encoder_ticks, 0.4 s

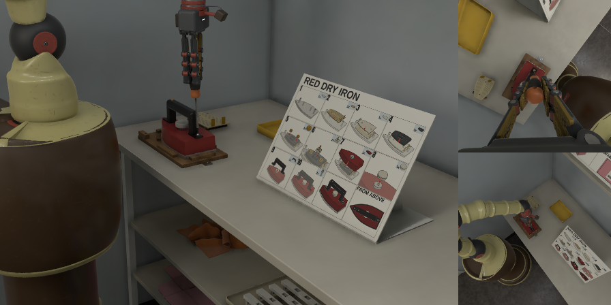R joints 12 -9 33 113 0 43 -127, 434 -87 244, 0 -1 -100, -90 -43 0, 31. Torso joints 252. Base. Camera -667 -1412 701, 63 68 -37, 74 -68 1
2185,1943,2422,3328,2043,2542,604,31,252,0,0,2048

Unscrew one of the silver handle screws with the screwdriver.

2184,1949,2421,3321,2045,2545,1219,22,252,0,0,2048
